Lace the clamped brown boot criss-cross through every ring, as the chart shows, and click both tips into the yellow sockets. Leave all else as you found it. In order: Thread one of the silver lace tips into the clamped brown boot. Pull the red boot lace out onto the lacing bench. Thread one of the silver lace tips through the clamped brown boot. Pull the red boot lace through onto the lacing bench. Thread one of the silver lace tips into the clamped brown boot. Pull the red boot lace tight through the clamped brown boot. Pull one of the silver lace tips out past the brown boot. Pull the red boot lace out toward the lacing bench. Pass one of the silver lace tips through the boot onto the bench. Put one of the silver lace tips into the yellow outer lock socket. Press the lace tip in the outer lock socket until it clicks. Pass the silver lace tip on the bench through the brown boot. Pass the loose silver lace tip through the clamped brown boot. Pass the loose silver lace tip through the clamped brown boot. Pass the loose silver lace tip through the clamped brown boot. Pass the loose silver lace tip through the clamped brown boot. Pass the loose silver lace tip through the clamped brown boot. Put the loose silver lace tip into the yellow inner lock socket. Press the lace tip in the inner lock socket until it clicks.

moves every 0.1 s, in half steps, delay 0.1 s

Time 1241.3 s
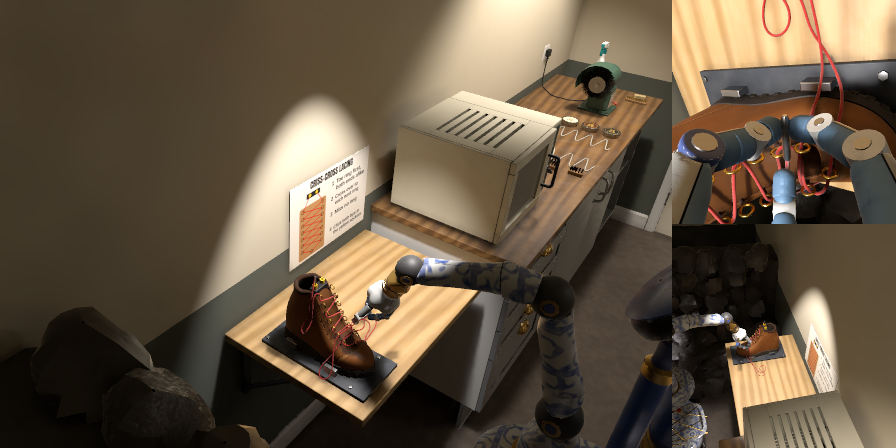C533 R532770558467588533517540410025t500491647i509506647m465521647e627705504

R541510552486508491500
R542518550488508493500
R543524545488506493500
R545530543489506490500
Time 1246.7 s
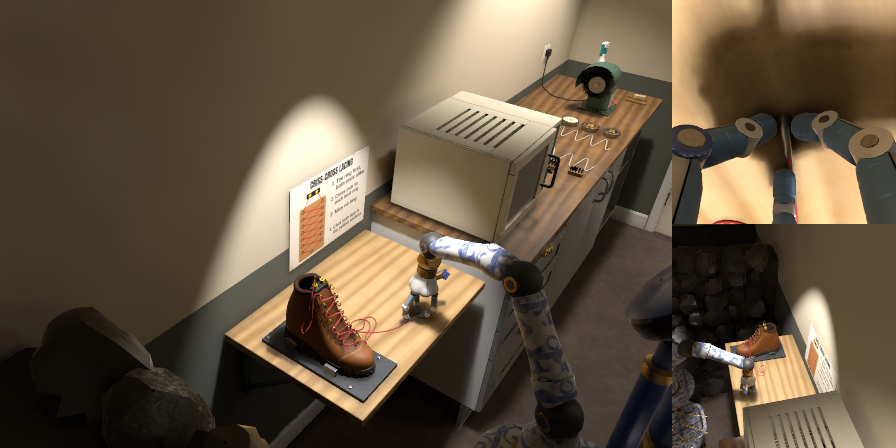C533 R574804599494600496511497401031t500485646i512508647m465521647e623721538

Rt500497501
Ri502501501
Rt500501500
hold
Ri499500501
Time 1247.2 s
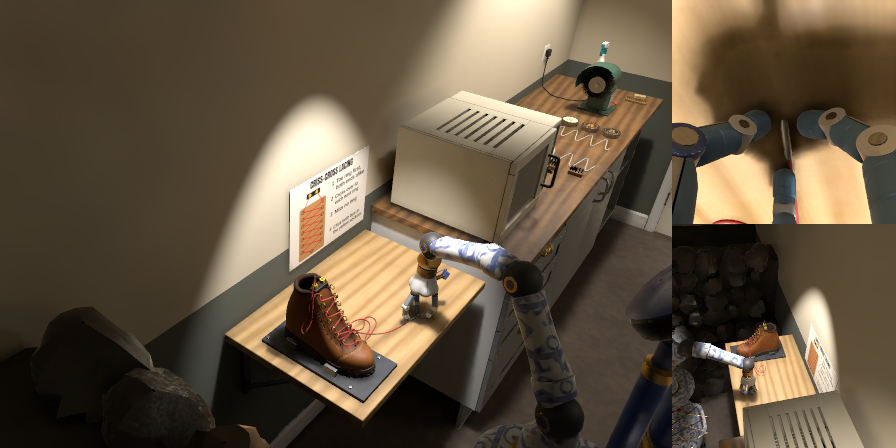C533 R574804599494600496511497401036t500482647i516510648m465521647e623721538

hold
Ri499500500
hold
R500500500i500500499
R500492500
R500482500i501501499
R500466500i501500500
R500458500t500499500i501500500
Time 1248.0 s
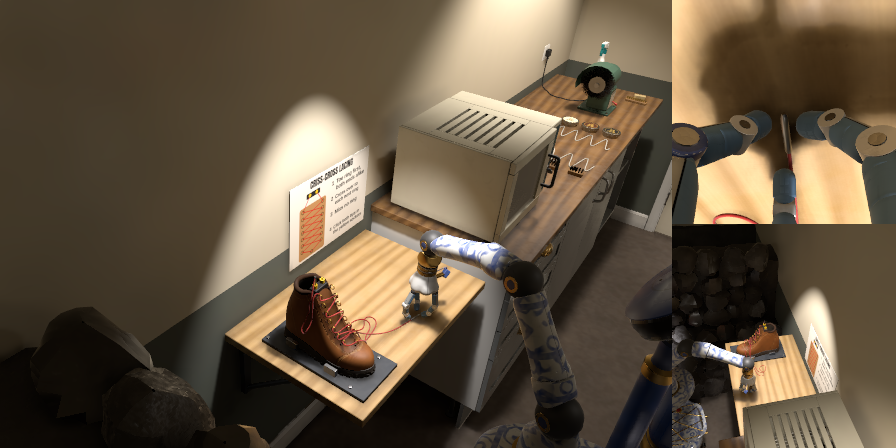C533 R574802599494600496511497401036t500482646i515510647m465521647e623721538

R500460500
R500470500
R500484500
hold
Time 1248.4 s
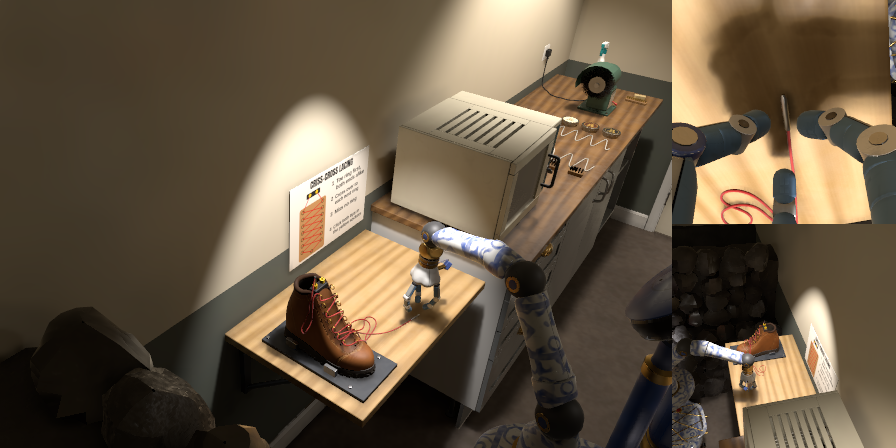C533 R574795599494600496511497401037t500481647i516510647m465521647e624719536

hold
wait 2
R500498498501506498500
R497498497501514496500
R495496495504526493500
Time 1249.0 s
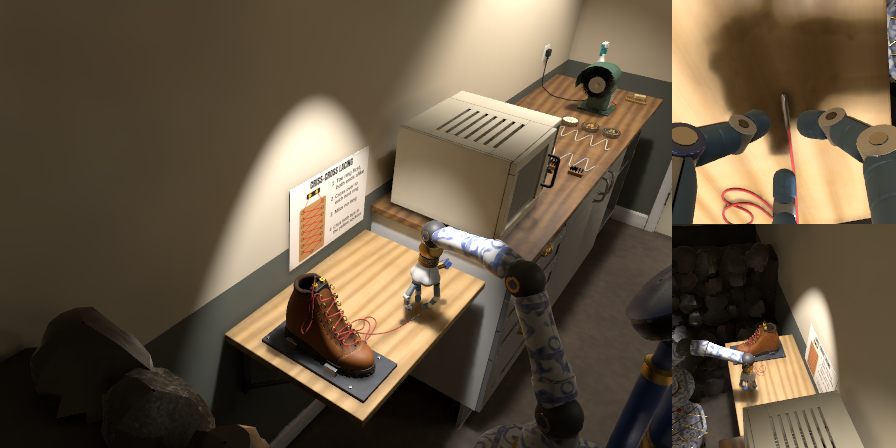C533 R574794599495600496510497401037t500481647i516510647m465521647e623719536

R495494495506538490500
R492490492512552489500
R489490490515564486500
R489488488518570488500
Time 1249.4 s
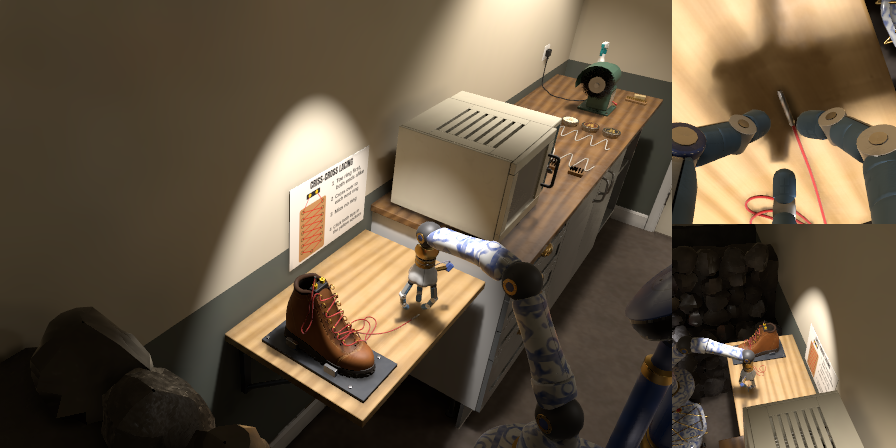C533 R573793598501600501483501401037t500481647i516510647m465521647e620719533

R489488488518570490500
R491490490517560492500
R492494492515548492500
R495496495511534495500
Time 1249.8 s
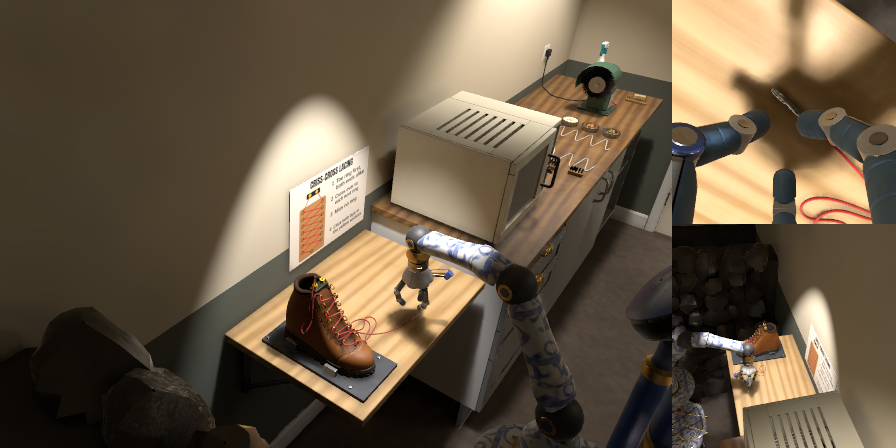C533 R571791596511599511441515421037t500481647i516510647m465521647e615718528

R495496497508520498500
R500498500504508499500
hold
R500500500
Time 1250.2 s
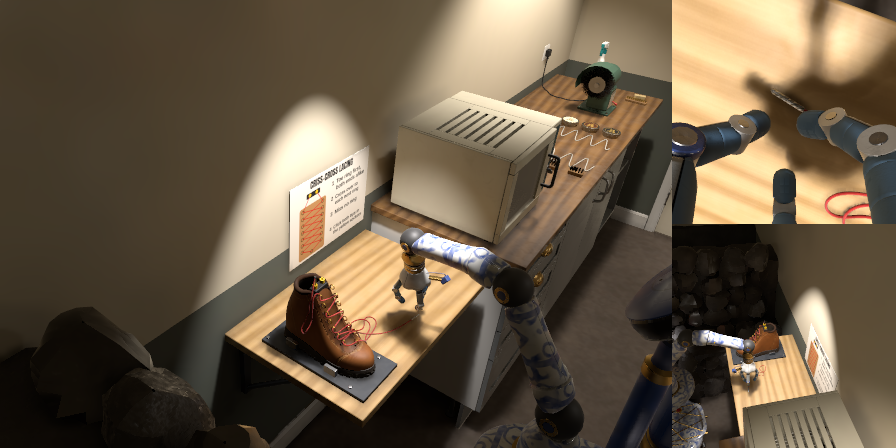C533 R570790596515598514428521433037t500481647i516510647m465521647e613718526

hold
Rt500495498i509504495m504497491
Rt500484497i517509497m500500497
Rt500477501i520511501m494503501
Rt500473502i524514503m488507505
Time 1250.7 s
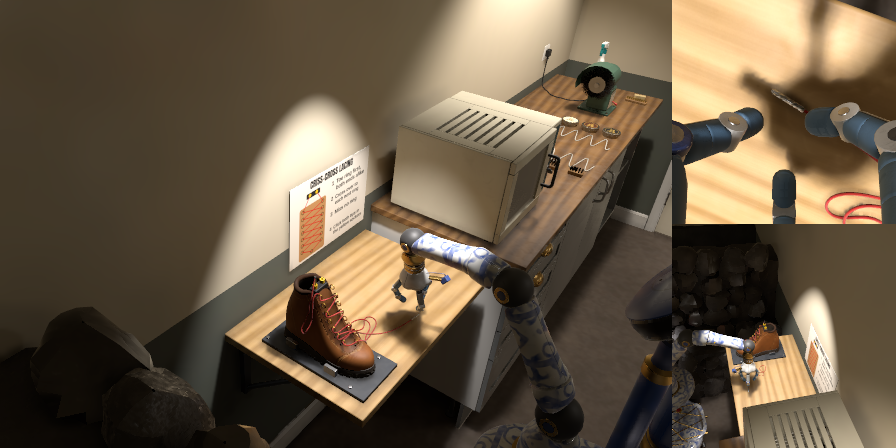C533 R570791596515598514429521433048t500472645i525514644m467519642e613718526

Rt500475502i522513502m485509503
Rt500479500i520512501m484509501
Rt500482499i518511500m483510500
Rt500480500i515509500m483510500
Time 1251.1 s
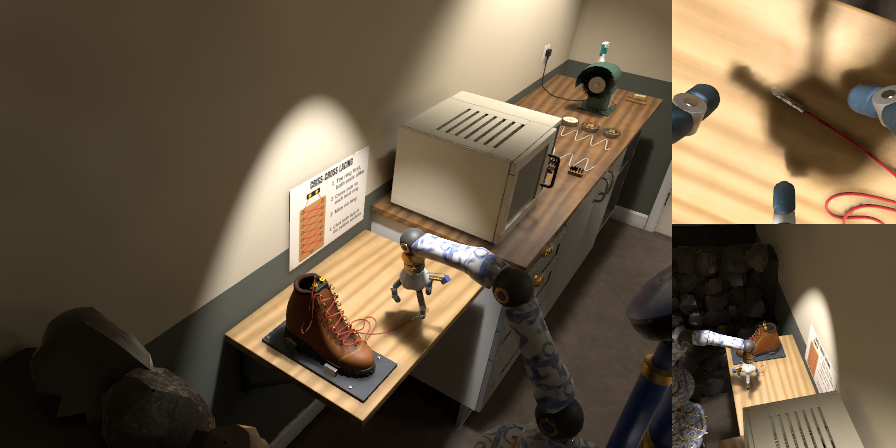C533 R570791596515598514429521433101t500442647i550529647m450529647e613718526

Rt500480500i513508500m485509500
Ri513507500m487507500
Rt500493500
Rt500497500
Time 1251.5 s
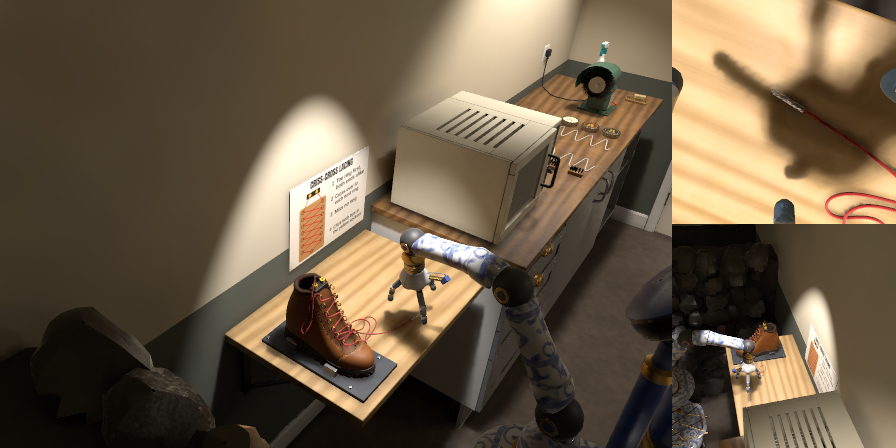C533 R570791596515598514429521433142t500420647i568539647m431540647e613718526

Rt500498500i501501500
hold
hold
hold
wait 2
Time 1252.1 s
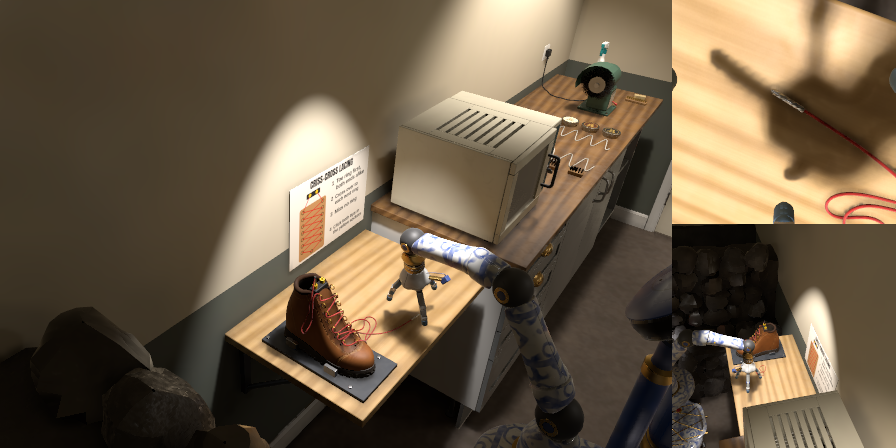C533 R570791596515598514429521433142t500418647i571541647m429541647e613718526

hold
Rt500503500i498499500m502499500
Rt500508500i493496500m507496500
Rt500512500i490494500m510494500
Rt500511499i491495499m509495499
Rt500509499i492495499m509495499
Rt500506500i491495500m509495500
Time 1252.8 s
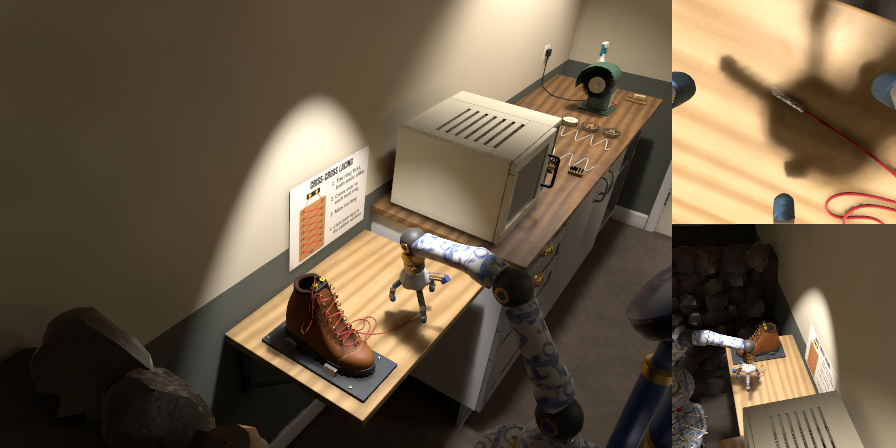C533 R570791596515598514429521433123t500430647i560535647m440535647e613718526

Rt500505500i490494500m510494500
Rt500505500i490494500m511494500
Rt500506500i490494500m510494500
Rt500507500i490494500m510494500
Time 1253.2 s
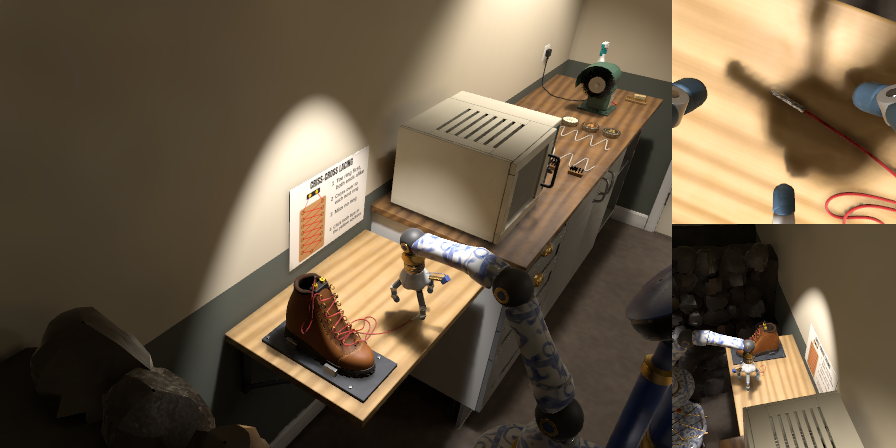C533 R570791596515598514429521433101t500437646i549528647m451528647e613718526

Rt500508500i490494499m510494498
Rt500509500i490494495m510494495
Rt500509500i490494491m511494491
Rt500509500i489494487m511494488
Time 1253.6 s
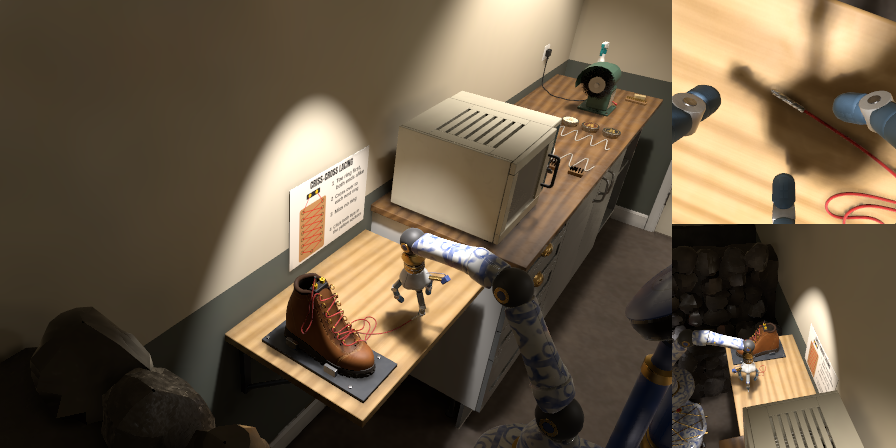C533 R570791596515598514429521433076t500447647i537521644m463521644e613718526

Rt500510497i490494490m510494490
Rt500512492i490494494m510494494
Rt500512489i490494498m509495498
Rt500512489i490494500m510494500
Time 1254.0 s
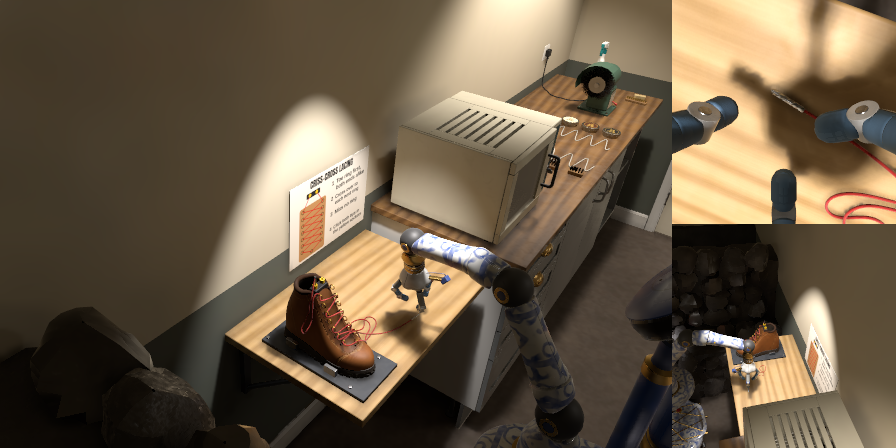C533 R570791596515598514429521433048t500460642i525514633m476514633e613718526

Rt500510493i495497500m504498500
Rt500508497i495497500m505497500
Rt500506499m503498500
Rt500505500
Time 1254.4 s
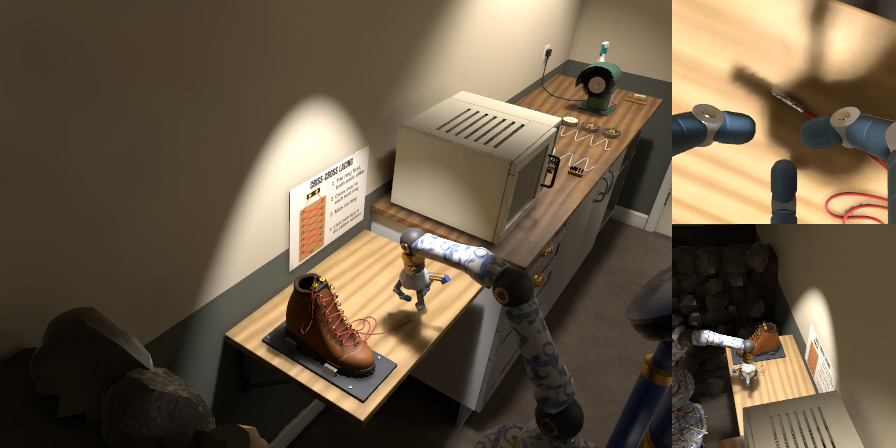C533 R570791596515598514429521433029t500472633i517510633m483510633e613718526

Rt500505500
Rt500507500
hold
Rt500501499i499499499m501500499
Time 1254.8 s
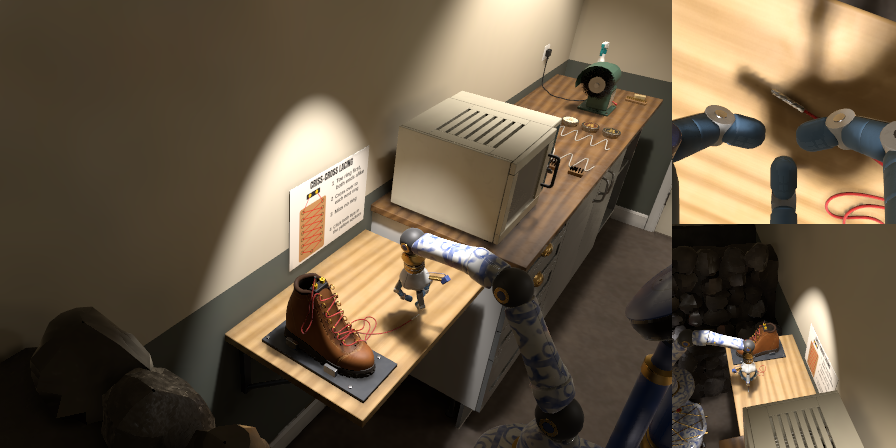C533 R570791596515598514429521433021t500479633i515509633m485509633e613718526

Rt500502498i496498497m504498497
Rt500501500i499500500m501500500
Rt500502500i497499499m503498499
Rt500505498i495497497m505497497
Rt500501501i501501501m499501501
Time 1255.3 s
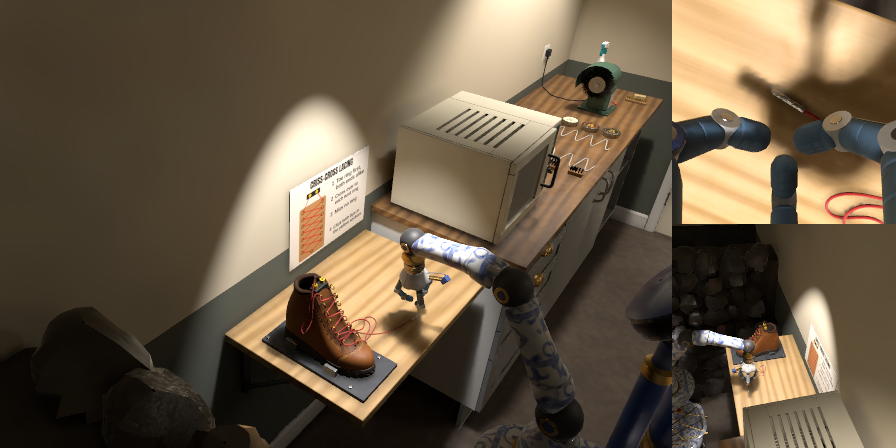C533 R570791596515598514429521433017t500482632i513508632m487508632e613718526

Rt500490504
Rt500486508
Rt500485507
Rt500484506i501500500
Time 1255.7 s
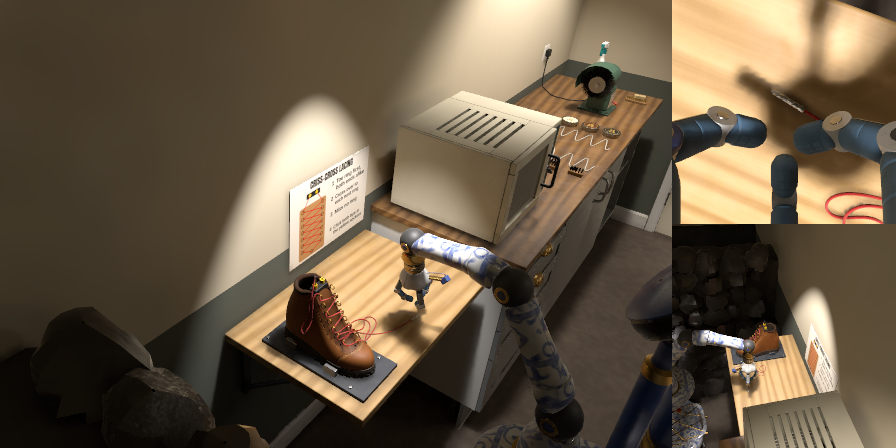C533 R570791596515598514429521433021t500476636i513508632m486508632e613718526

Rt500484505m499500500
Rt500483504
Rt500483503
Rt500482502
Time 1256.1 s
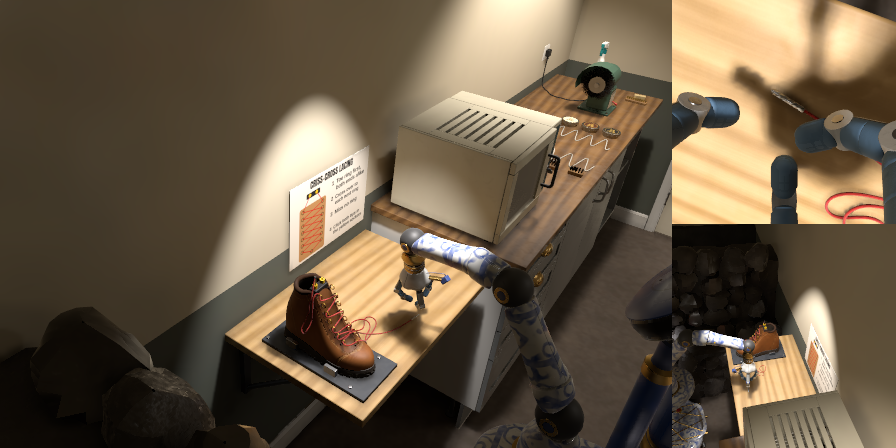C533 R570791596515598514429521433035t500457643i514508632m485508633e613718526

Rt500482500
Rt500482499
Rt500482498
Rt500482496
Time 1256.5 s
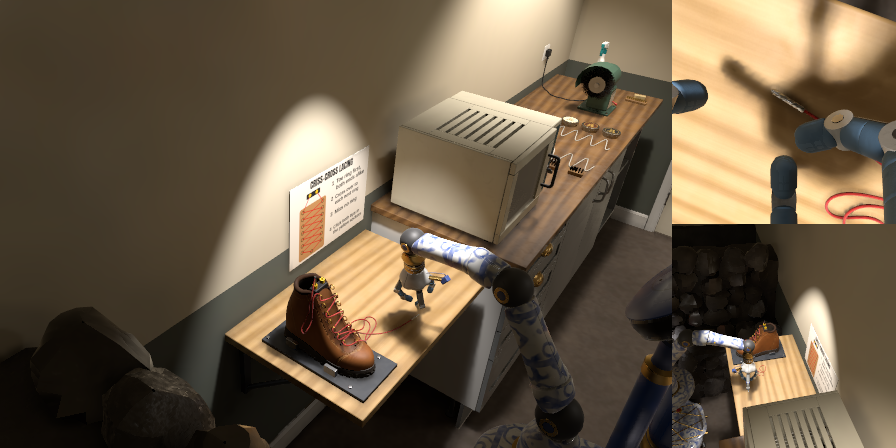C533 R570791596515598514429521433050t500435644i514508632m485508633e613718526

Rt500482495
Rt500482494
R500510500t500486494
R500524500500502500500t500490496
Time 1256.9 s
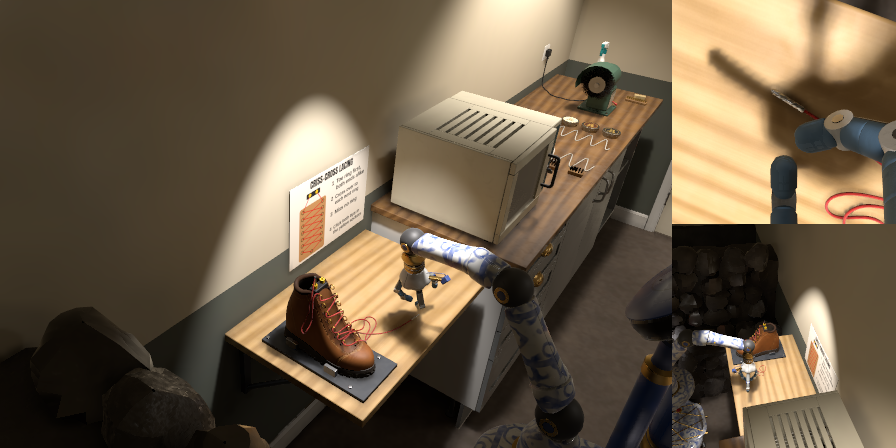C533 R570791596515598514429521433065t500413639i514508632m485508633e613718526

R500540500t500493497
R502548500t500494497
R502544500
R500534500t500496498
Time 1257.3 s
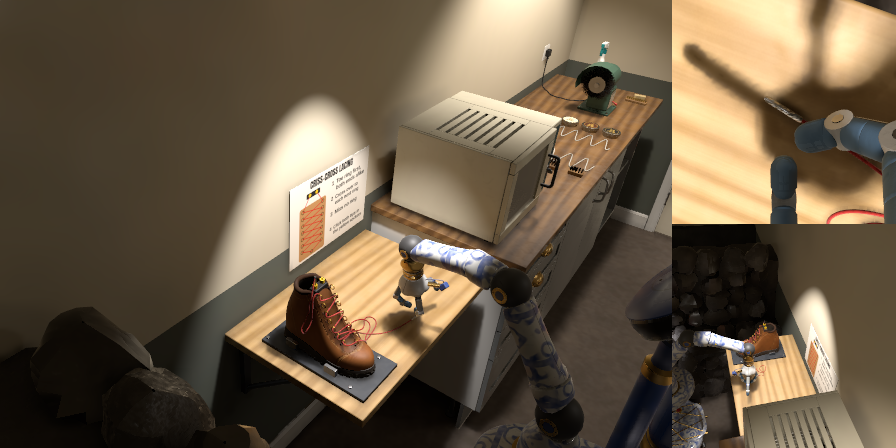C533 R571798596516598514428521434072t500401635i514508632m485508633e612719527

R500520500t500495497
Rt500494497
Rt500495497
Rt500495496
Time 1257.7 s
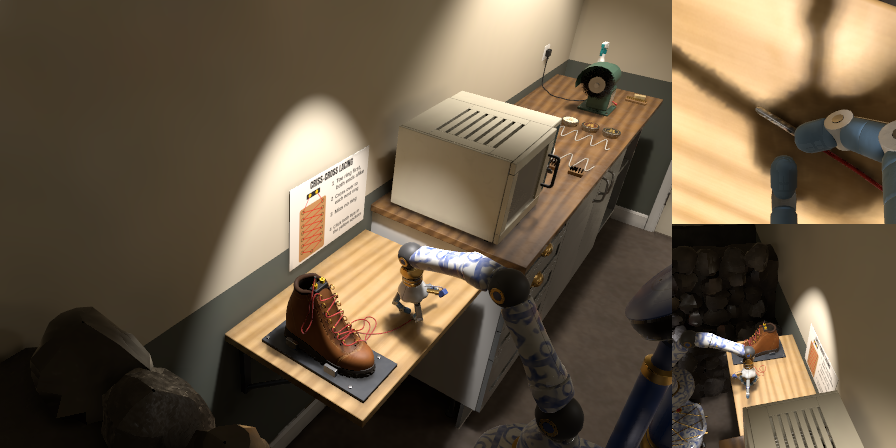C533 R571803596515598514428521434076t500395631i514508632m485508633e612719528

R500500498t500496497
R500508498t500496497
R502518500
R502524500
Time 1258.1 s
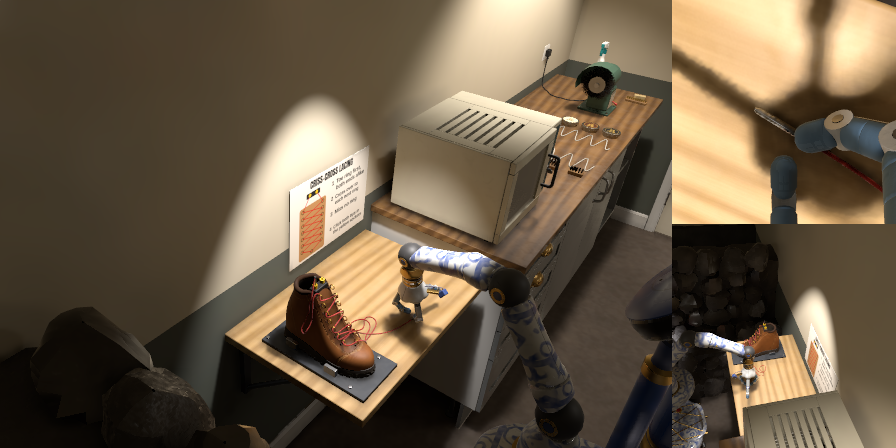C533 R571803596515598514428521434080t500390627i514508632m485508633e612719528

R500520500
R500512500
hold
hold
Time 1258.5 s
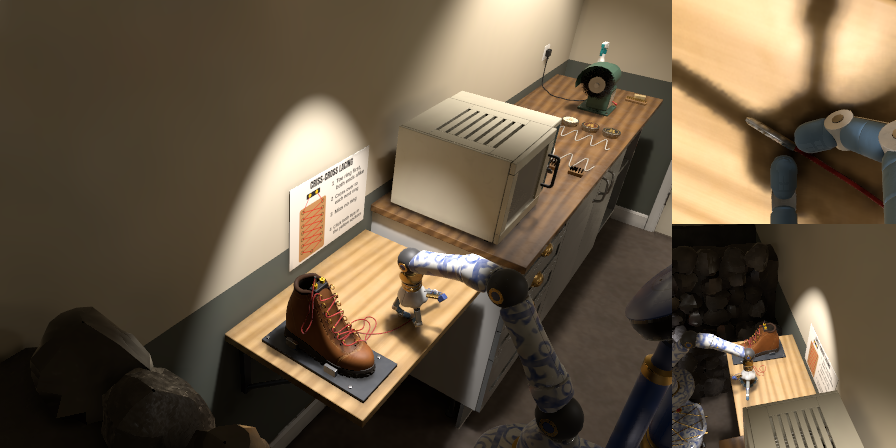C533 R571807596516598514428521434081t500388626i514508632m485508633e611720528

hold
R500500500
R500502500
hold
R500502500
R500504500
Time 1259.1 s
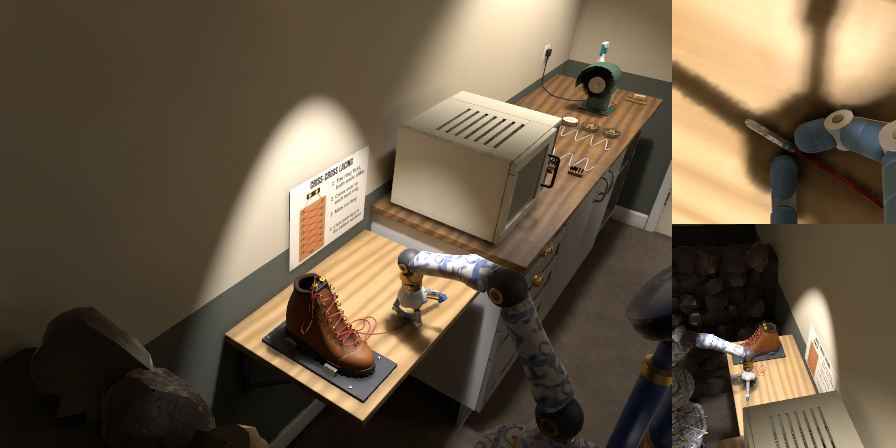C533 R571808596515598514428521434081t500388626i514508632m485508633e611720528

R500504500
R500504500
R500500500
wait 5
R502500500t500529519i497498501m504498501
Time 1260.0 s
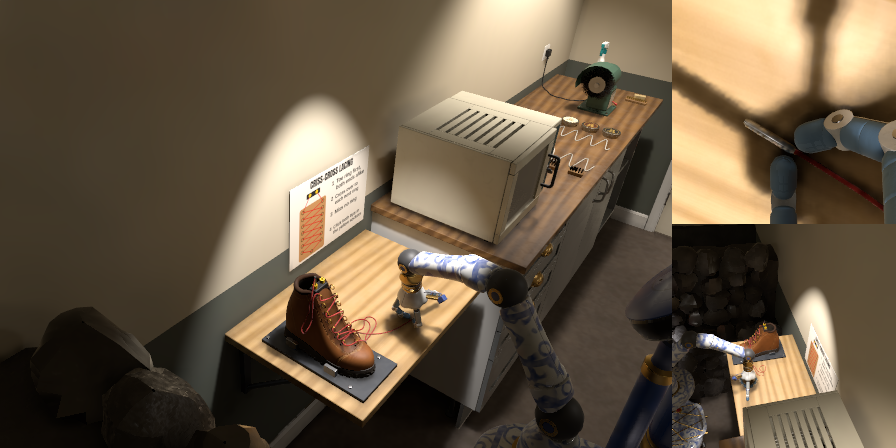C533 R571808596515598514428521434081t500388626i514508632m485508632e611720529

R504502501t500535520i496498500m504498500
Ri496498500m504498500
Rt500518505i496498500m504498500
Rt500513501i496498500m504498500
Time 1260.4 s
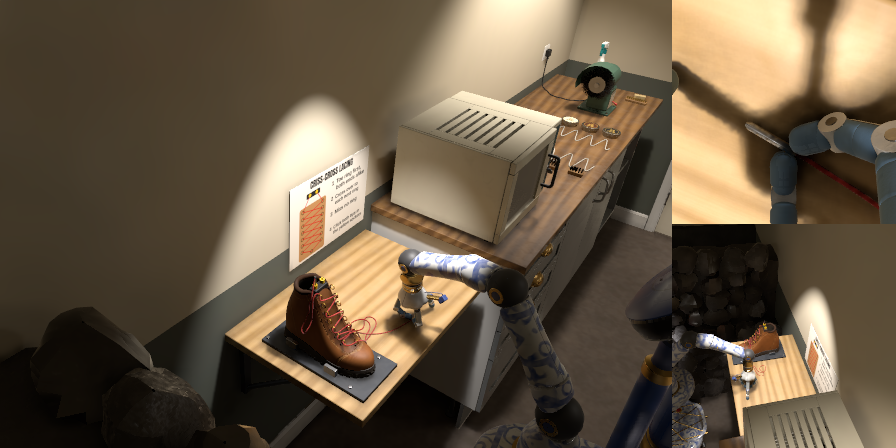C533 R571808596515598514428521434053t500421646i511506632m489506632e611720529

Ri496498500m504498500
Ri498499500m502499500
Ri500501500m500501500
Rt500499501
Ri500501500
Rt500494500i499500499m501500499
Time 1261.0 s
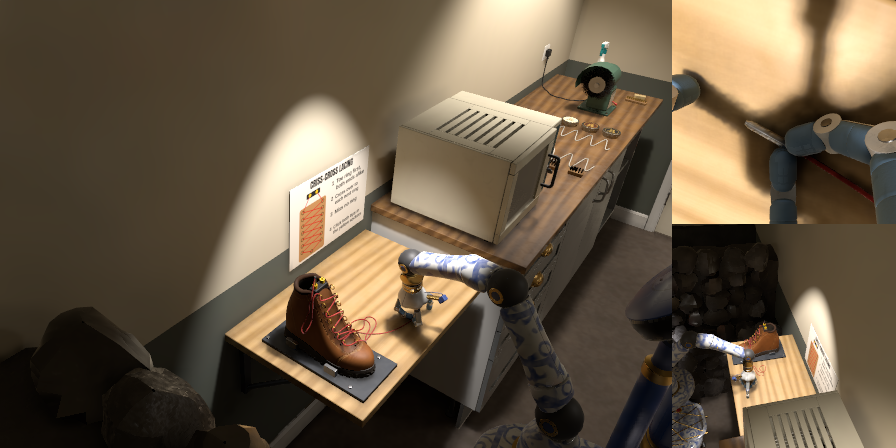C533 R571808596515598514428521434044t500431647i509505633m491505632e611720529

Rt500500501i495497497m505497497
Rt500508502i491495493m509495493
Rt500515502i487493490m513493490
Rt500513502
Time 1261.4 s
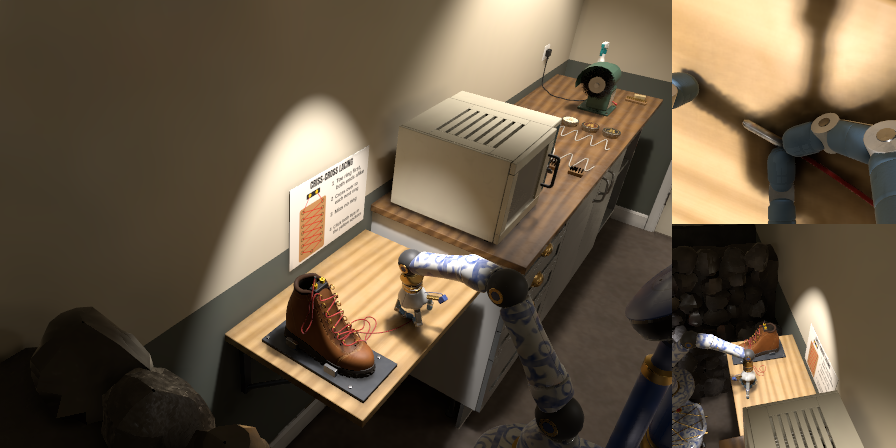C533 R571809596515598514428521434041t500433648i509502632m491502631e611720529

Rt500502501m512497492
Rt500485496i492500496m508500496
Rt500486495
Rt500486495
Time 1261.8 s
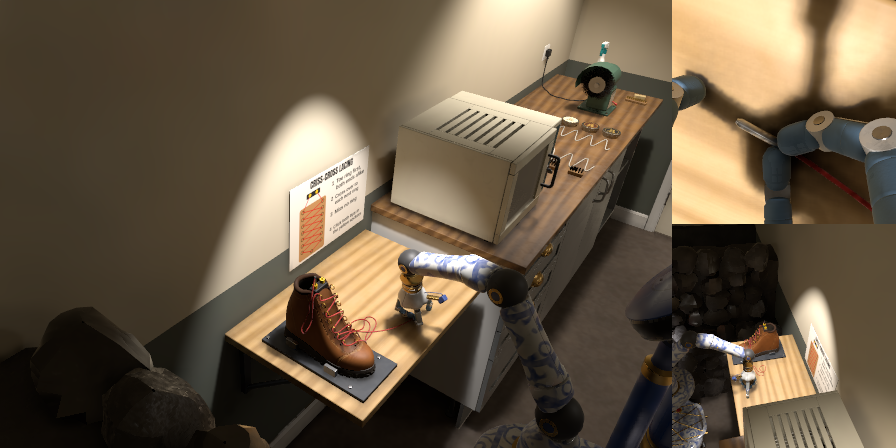C533 R571808596516598514428521434042t500430648i508500631m491500631e611720529

Rt500487494
Rt500486493
Rt500486493i494500497m506500497
Rt500488494
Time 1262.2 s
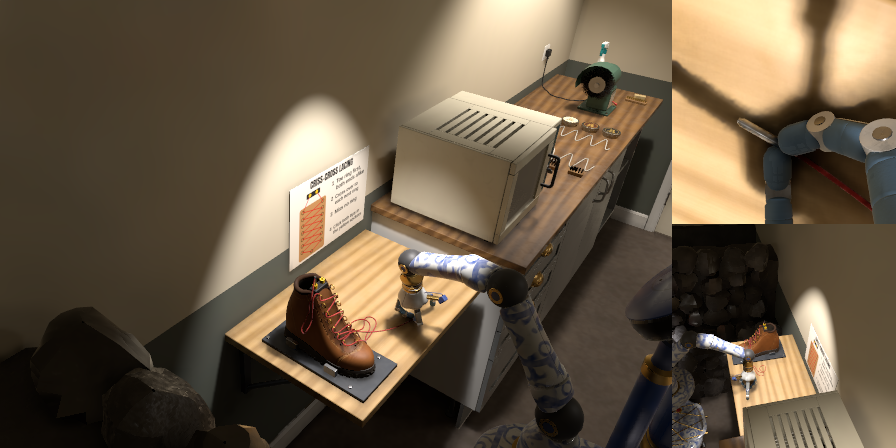C533 R571809596515598514428521434053t500413640i508500631m491500631e611720529

Rt500491495
hold
hold
R500494500
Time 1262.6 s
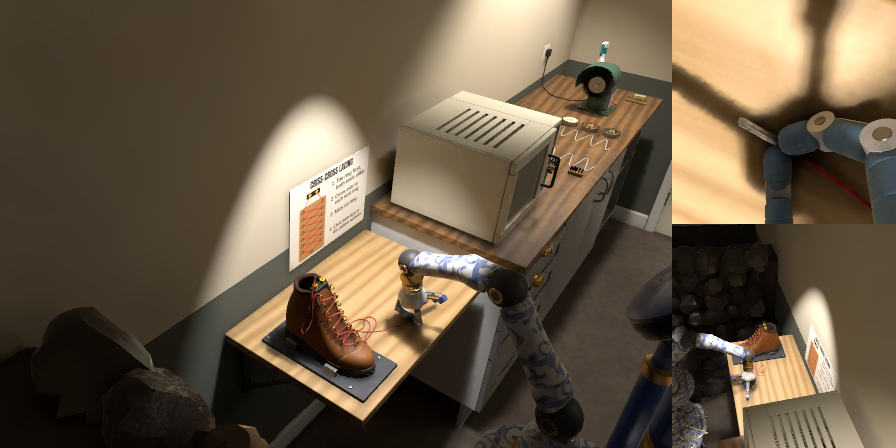C533 R571808596515598514428521434060t500403634i508500632m491500632e611720529

R500488500
R500482500
R500476500
R500466500
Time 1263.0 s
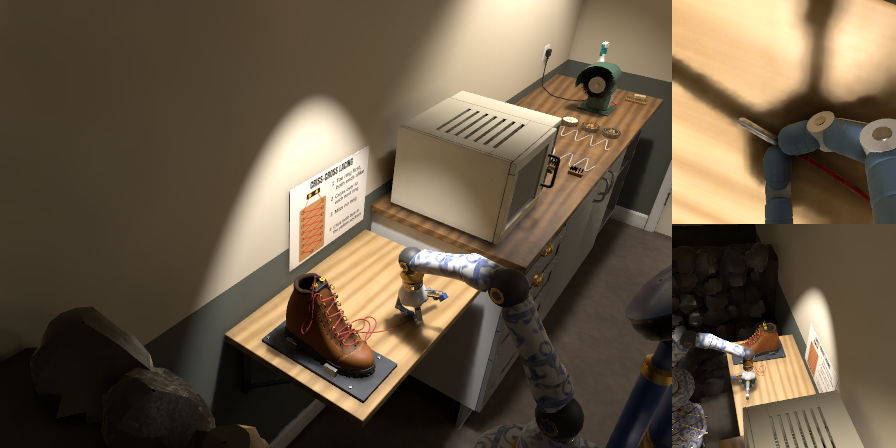C533 R571806596515598514428521434061t500402634i508500632m491500632e611720528

R500460500
R500464500
R500472500
hold
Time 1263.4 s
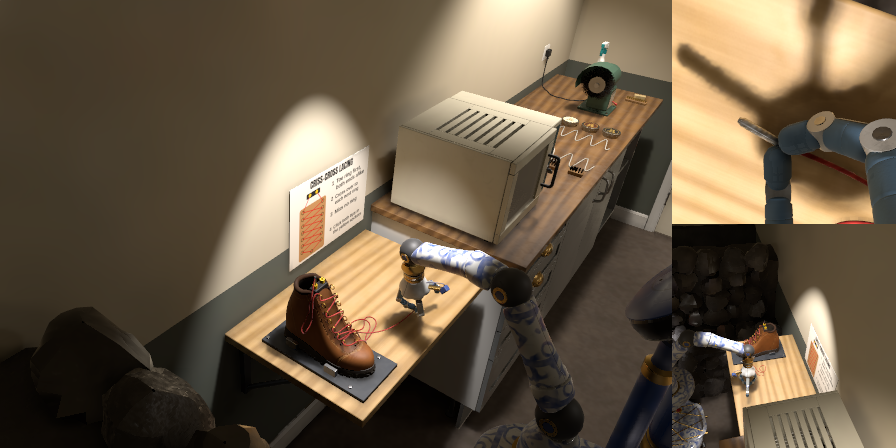C533 R571798596515598514428521434061t500402634i508500632m491500632e613718527

hold
R500500500
hold
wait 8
R499490506502498500500
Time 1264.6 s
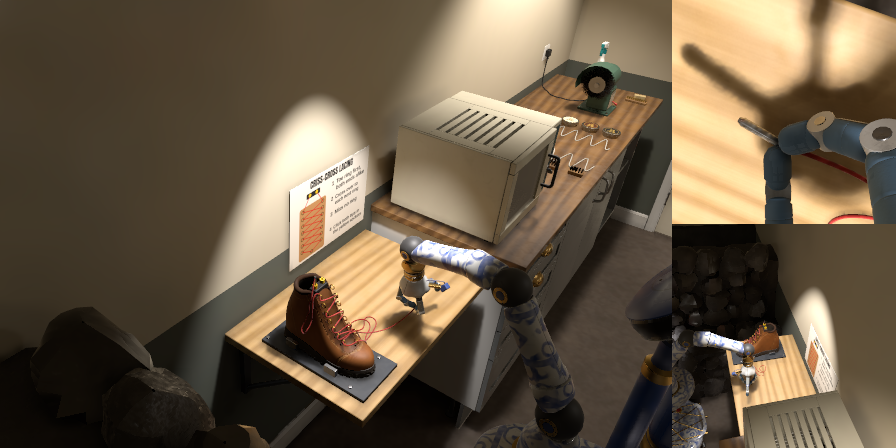C533 R571797596515598514428521434061t500402634i508500632m491500632e613718527

R499476515504496499500
R501456529506492501500
R501440539508488500500
R498428546510486498500
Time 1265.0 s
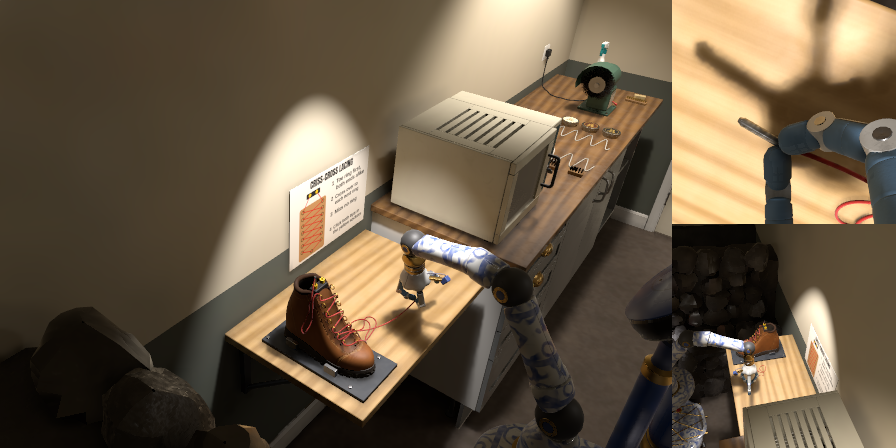C533 R571791600515597518431523432061t500402634i508500632m491500632e613718527

R498426546512486497500
R499424548512486497500
R499424548514486499500
R496424546515484501500
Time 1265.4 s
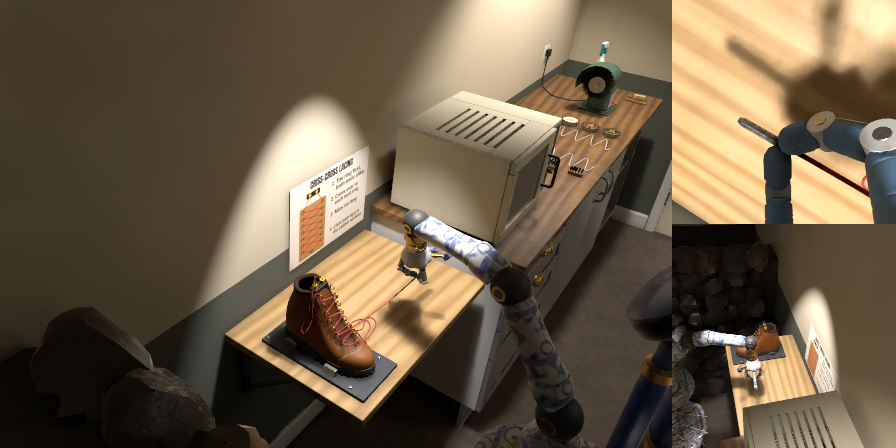C533 R571775610514595527439529427061t500402634i508500632m491500632e613720530

R498422544517484504500
R499420541520484508500
R498420537523484511500
R498418533526482514500
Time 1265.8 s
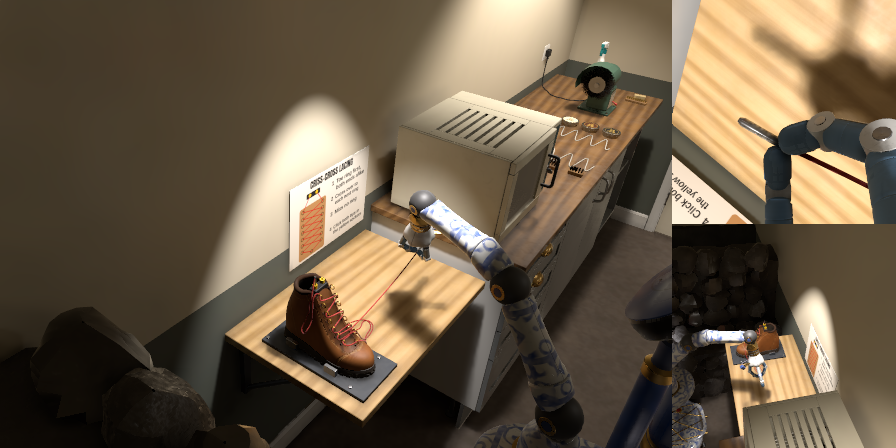C533 R570759619506592540446537424061t500402634i508500632m491500632e614721532

R498416533528482516500
R499416531531482517500
R499418531533482517500
R499418531533482517500
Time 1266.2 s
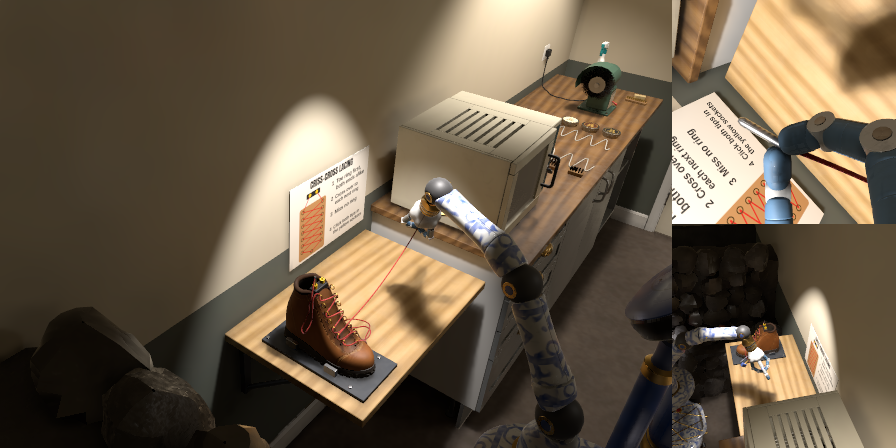C533 R569741626490581557451546426061t500402634i508500632m491500632e619716529

R497416531533482517500
R497418530535484517500
R497418530535484519500
R498418527536484520500
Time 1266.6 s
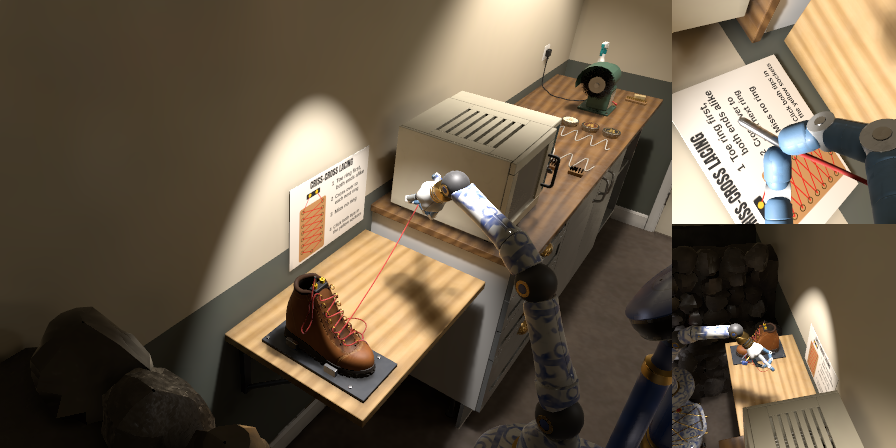C533 R568724633474564572453557433061t500402634i508500632m491500632e625712525

R498416527534484521500
R499416523536482524500
R497416521537482526500
R500416516536482531500
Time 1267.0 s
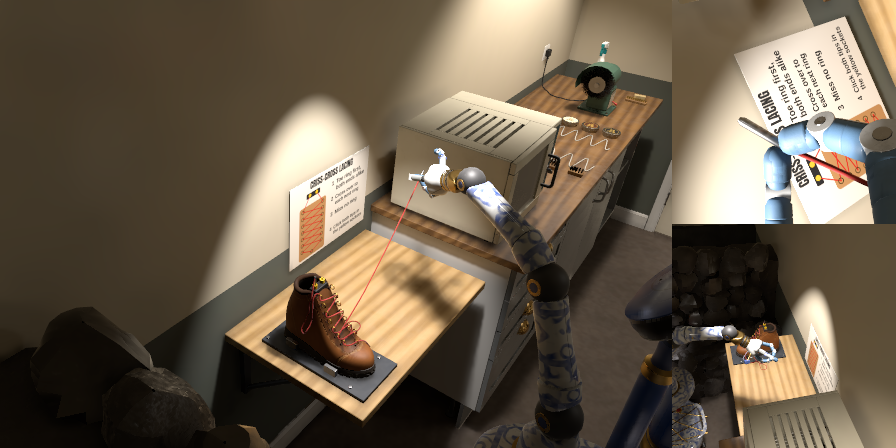C533 R567706639456539581451565442061t500402634i508500632m491500632e631710522

R497416515536480533500
R499418515536482533500
R497422515536484533500
R495430515534484531500
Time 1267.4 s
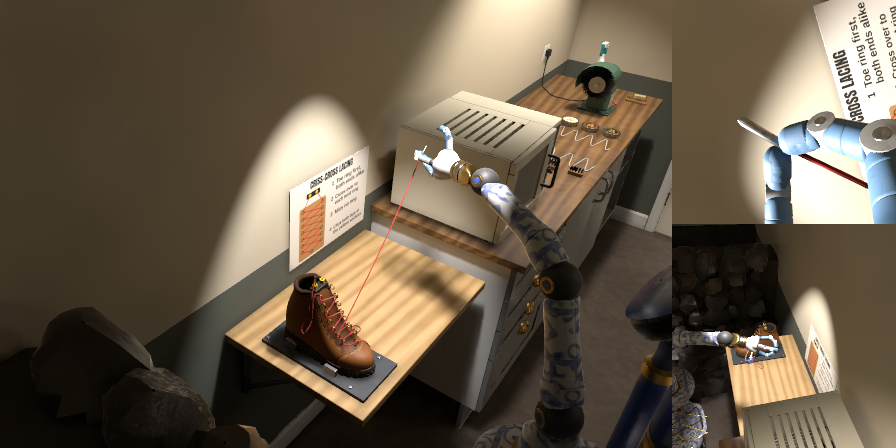C533 R566687642441507580443567452061t500402634i508500632m491500632e638709523

R497432515533486529500
R499428515534488531500
R499420513536488533500
R501426512534490531500
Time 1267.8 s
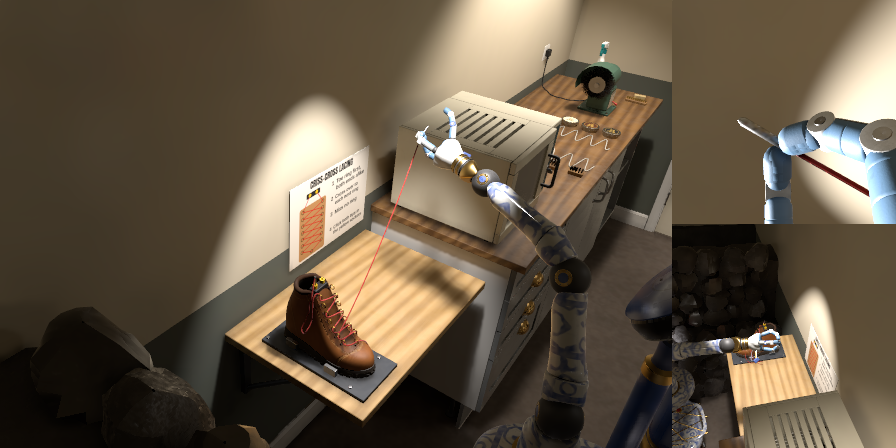C533 R565672644436477573433564462061t500402634i508501632m491500632e649714535

R500446510526492523500
R500468508516494515500
R499488504
R499500502503498503500
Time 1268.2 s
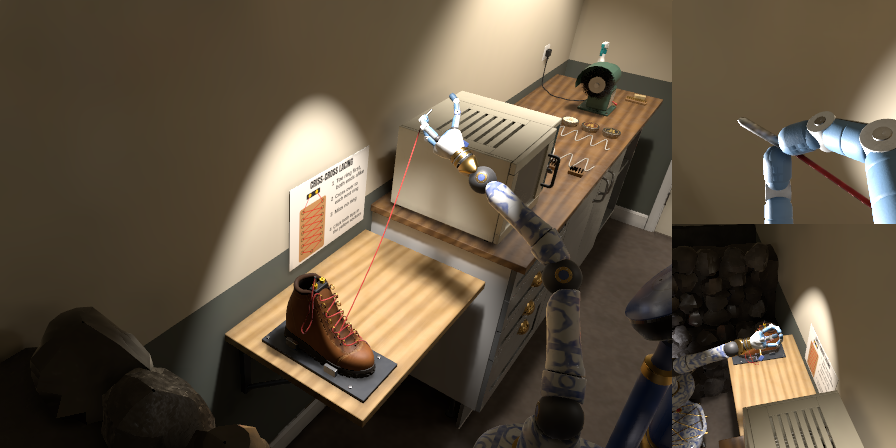C533 R565661646438457565426560469061t500402634i508501632m491500632e652725549

hold
hold
hold
hold
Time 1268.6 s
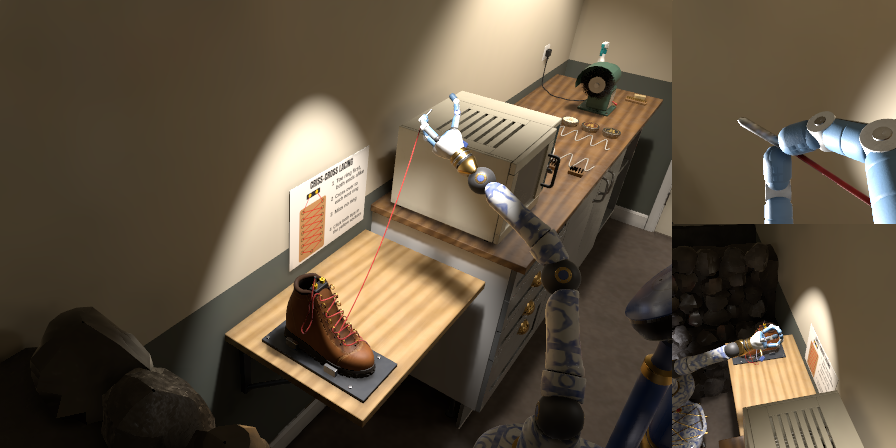C533 R565662646438456565426559469061t500402634i508501632m491500632e652727551

hold
hold
hold
hold
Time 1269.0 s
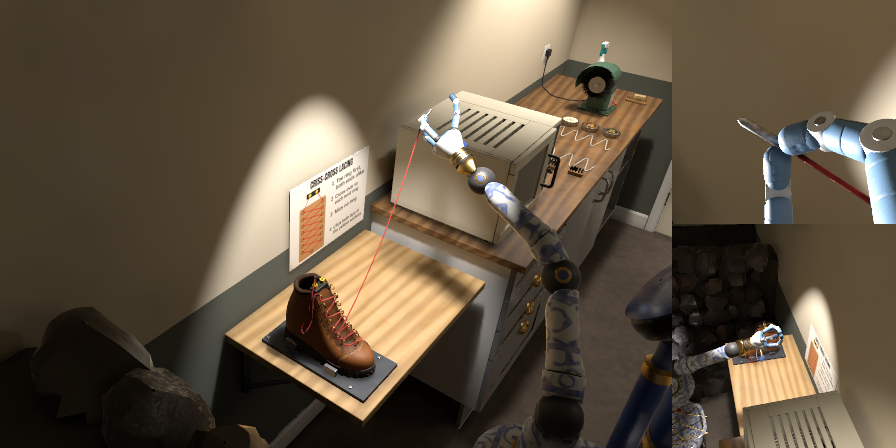C533 R565662646438456565426559469061t500402634i508501632m491500632e652727551

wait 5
R500498500
hold
hold
hold
R500498500
hold
R500496498
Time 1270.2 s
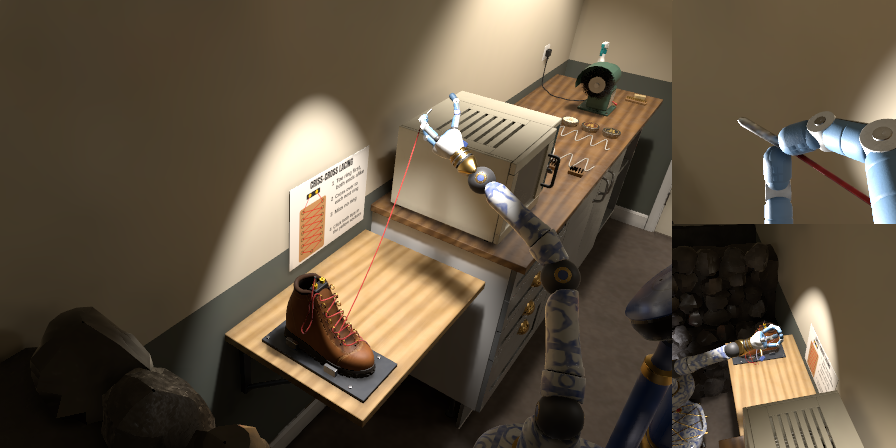C533 R565661646438456565426559469061t500402634i508501632m491500632e651727551

hold
hold
R500498502e504492499
Re504492499
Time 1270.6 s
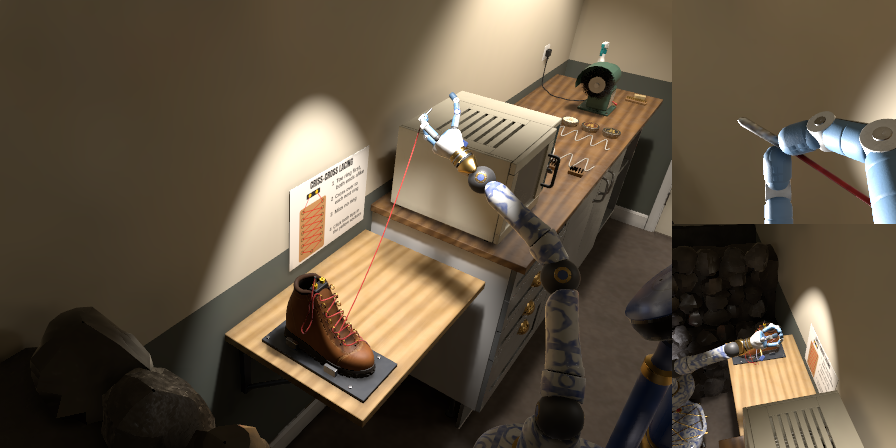C533 R565661645438456565426559469061t500402634i508501632m491500632e651727550

R502496500
R500498500
R500494500
hold
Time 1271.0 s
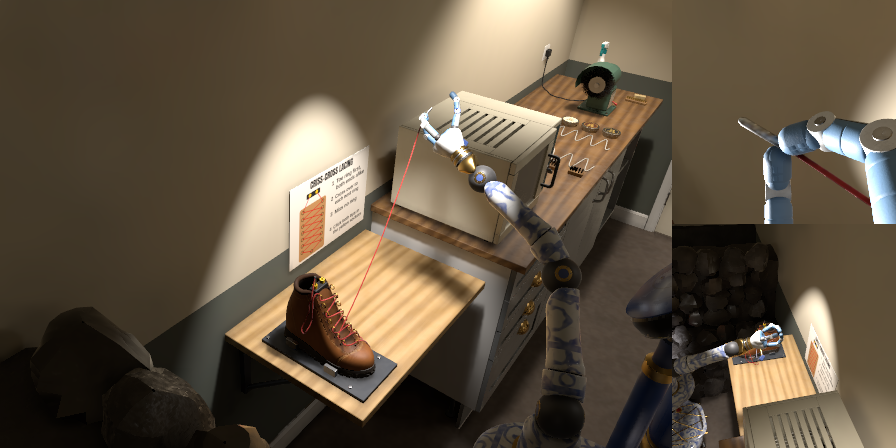C533 R565660645438456565426559469061t500402634i508501632m491500632e651726550

R500496500e504494501
R500496500e504492501
R500494500e504492499
R500496500e500496500
